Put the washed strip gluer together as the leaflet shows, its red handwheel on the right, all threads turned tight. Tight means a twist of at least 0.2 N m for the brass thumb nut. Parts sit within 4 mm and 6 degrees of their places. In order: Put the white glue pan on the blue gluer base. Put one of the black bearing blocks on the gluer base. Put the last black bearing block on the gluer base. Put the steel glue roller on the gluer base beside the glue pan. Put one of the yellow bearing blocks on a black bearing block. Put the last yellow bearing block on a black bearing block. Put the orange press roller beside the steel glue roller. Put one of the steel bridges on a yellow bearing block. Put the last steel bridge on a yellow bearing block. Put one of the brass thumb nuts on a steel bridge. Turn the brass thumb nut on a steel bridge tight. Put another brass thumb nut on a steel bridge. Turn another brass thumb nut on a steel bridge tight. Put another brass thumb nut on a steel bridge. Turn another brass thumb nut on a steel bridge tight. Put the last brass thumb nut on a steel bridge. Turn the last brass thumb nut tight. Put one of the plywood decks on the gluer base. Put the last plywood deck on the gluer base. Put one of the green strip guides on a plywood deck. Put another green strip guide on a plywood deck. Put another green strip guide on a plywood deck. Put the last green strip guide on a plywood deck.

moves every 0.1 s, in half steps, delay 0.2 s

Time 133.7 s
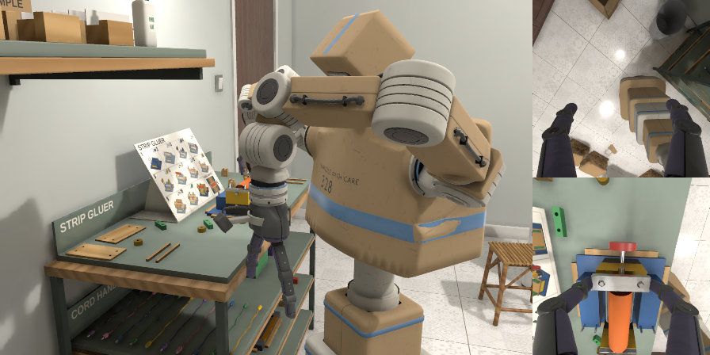C514 R486608692500600500596500471078t500452646i500547647e516522645 L498593428500600500457500590126t500575646i500426647e546517404

hold
hold
hold
R503500499
R503502499t500512499i500484498
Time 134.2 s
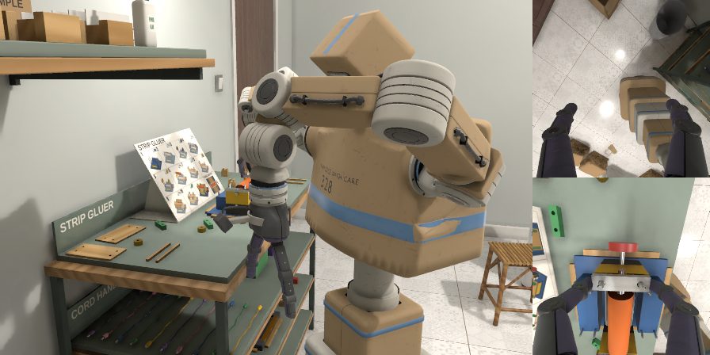C514 R486610692500600500596500471078t500452646i500547647e516523645 L498593428500600500457500590126t500575646i500426647e546517404

Rt500504500i500495500
R503498499t500499500i500501500
Rt500496500i500503500
Rt500495500i500504500
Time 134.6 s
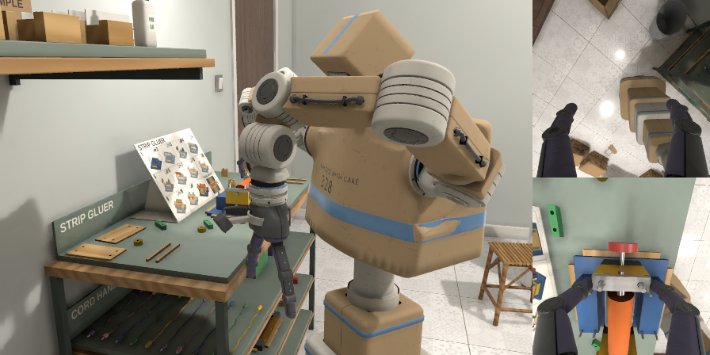C514 R486610692500600500596500471081t500451646i500548647e516523646 L498593428500600500457500590126t500575646i500426647e546517404

Rt500494500i500506500
Rt500496500i500504500
Rt500499500
hold
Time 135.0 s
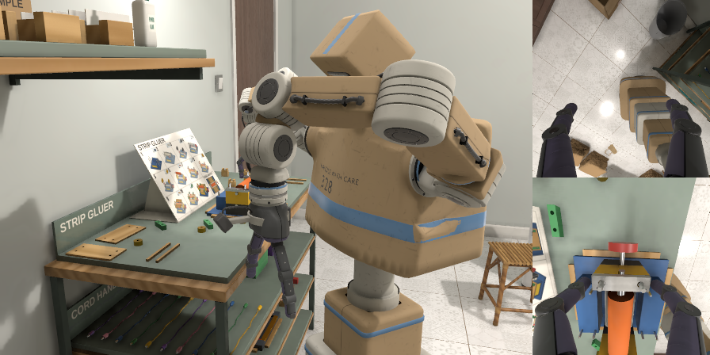C514 R486610692500600500596500471092t500445646i500553647e516523646 L498593428500600500457500590126t500575646i500426647e546517404

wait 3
R501466494500496500500
R497438483500490500500t500503500i500497500
R483432455500470500500t500505500i500495500
R470450431500450500500t500506500i500497500
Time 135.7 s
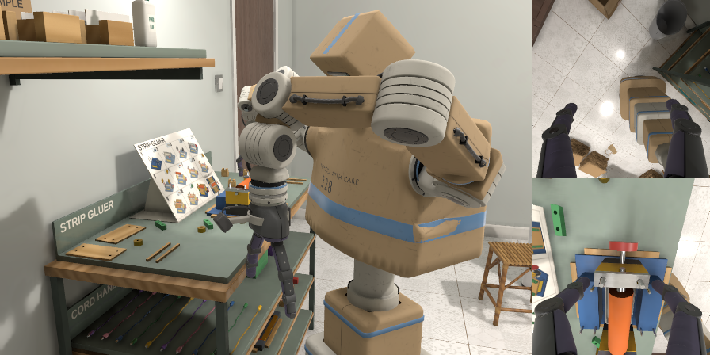C514 R485604691500600500596500474091t500446646i500553647e516519644 L498593428500600500457500590126t500575646i500426647e546517404

R461472416500436500500i500496500
R459490411500432500500t500502500i500496500
R457498410497432501500e502480486
R458500409497432501500t500507500i500496500
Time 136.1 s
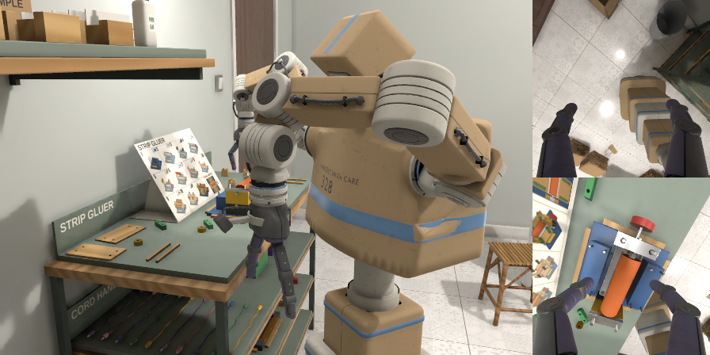C514 R477598675501600501599499515081t500452646i500549647e518509638 L498593428500600500457500590126t500575646i500426647e545517404

R458500409497434501500t500502500i500496500
R459498407500432500500t500508500i500496500
R459496411499434502500t500506500i500496500
R458498409497432501500t500507500i500495500
